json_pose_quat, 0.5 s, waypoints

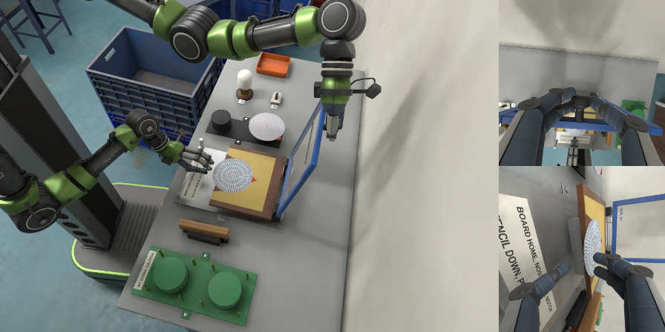R 437 -10 888, 90 -14 -42, 41 -6 91, 34, tips 0 -26 146, 12 25 146, -12 25 147. L 768 -61 1192, 20 -3 -98, -14 -99 0, 17, tips 0 18 145, 12 -17 146, -12 -15 146. Base. Camera 611 -550 1761, -3 54 -84, 99 10 3
{"right": {"position": [0.437, -0.010, 0.888], "rotation": [0.410, 0.638, 0.548, 0.352], "gripper": 0.034, "thumb": [0.000, -0.026, 0.146], "index": [0.012, 0.025, 0.146], "middle": [-0.012, 0.025, 0.147]}, "left": {"position": [0.768, -0.061, 1.192], "rotation": [0.008, 0.992, -0.071, 0.103], "gripper": 0.017, "thumb": [0.000, 0.018, 0.145], "index": [0.012, -0.017, 0.146], "middle": [-0.012, -0.015, 0.146]}, "base": [0.000, 0.000, 0.000]}

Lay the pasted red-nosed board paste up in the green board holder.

{"right": {"position": [0.454, -0.013, 0.885], "rotation": [0.447, 0.613, 0.525, 0.385], "gripper": 0.014, "thumb": [0.000, -0.017, 0.144], "index": [0.012, 0.019, 0.145], "middle": [-0.012, 0.016, 0.146]}, "left": {"position": [0.768, -0.061, 1.193], "rotation": [0.008, 0.992, -0.072, 0.104], "gripper": 0.002, "thumb": [0.000, 0.004, 0.140], "index": [0.012, -0.002, 0.139], "middle": [-0.012, -0.005, 0.142]}}
